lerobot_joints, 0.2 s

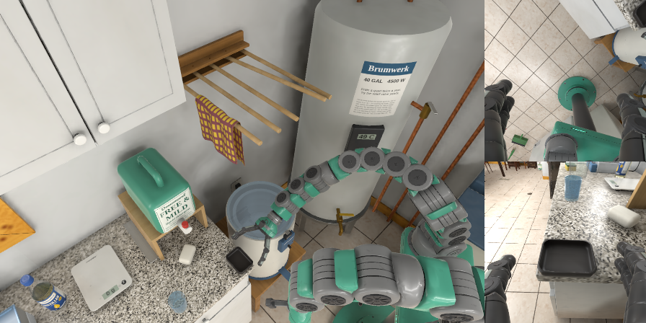R joints -34 13 30 21 41 10 -33, 738 105 924, 40 79 -47, 91 -41 9, 126, tips 0 -73 146, 12 72 147, -12 72 147. L joints 12 4 3 18 -6 32 93, 500 350 1156, 0 0 -100, 29 -96 0, 126, tips 0 75 145, 12 -74 147, -12 -74 147. Camera 519 619 2062, 27 -61 -74, -92 -38 -3
{"right_j1.pos": -33.7, "right_j2.pos": 13.1, "right_j3.pos": 29.6, "right_j4.pos": 21.5, "right_j5.pos": 41.4, "right_j6.pos": 9.9, "right_j7.pos": -32.5, "right_grip.pos": 100, "right_thumb_x.pos": 0.0, "right_thumb_y.pos": -73.0, "right_thumb_z.pos": 145.5, "right_index_x.pos": 11.5, "right_index_y.pos": 72.1, "right_index_z.pos": 146.7, "right_middle_x.pos": -11.5, "right_middle_y.pos": 72.1, "right_middle_z.pos": 146.7, "left_j1.pos": 11.9, "left_j2.pos": 3.7, "left_j3.pos": 3.1, "left_j4.pos": 18.1, "left_j5.pos": -6.3, "left_j6.pos": 32.1, "left_j7.pos": 92.8, "left_grip.pos": 100, "left_thumb_x.pos": 0.0, "left_thumb_y.pos": 75.1, "left_thumb_z.pos": 145.4, "left_index_x.pos": 11.5, "left_index_y.pos": -74.1, "left_index_z.pos": 146.5, "left_middle_x.pos": -11.5, "left_middle_y.pos": -74.1, "left_middle_z.pos": 146.5}

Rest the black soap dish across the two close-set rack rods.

{"right_j1.pos": -35.4, "right_j2.pos": 13.5, "right_j3.pos": 30.0, "right_j4.pos": 20.9, "right_j5.pos": 42.0, "right_j6.pos": 10.0, "right_j7.pos": -32.8, "right_grip.pos": 96, "right_thumb_x.pos": 0.0, "right_thumb_y.pos": -68.0, "right_thumb_z.pos": 145.5, "right_index_x.pos": 11.5, "right_index_y.pos": 67.1, "right_index_z.pos": 146.7, "right_middle_x.pos": -11.5, "right_middle_y.pos": 67.1, "right_middle_z.pos": 146.7, "left_j1.pos": 11.9, "left_j2.pos": 3.7, "left_j3.pos": 3.1, "left_j4.pos": 18.1, "left_j5.pos": -6.3, "left_j6.pos": 32.1, "left_j7.pos": 92.8, "left_grip.pos": 100, "left_thumb_x.pos": 0.0, "left_thumb_y.pos": 75.2, "left_thumb_z.pos": 145.4, "left_index_x.pos": 11.5, "left_index_y.pos": -74.1, "left_index_z.pos": 146.5, "left_middle_x.pos": -11.5, "left_middle_y.pos": -74.1, "left_middle_z.pos": 146.5}
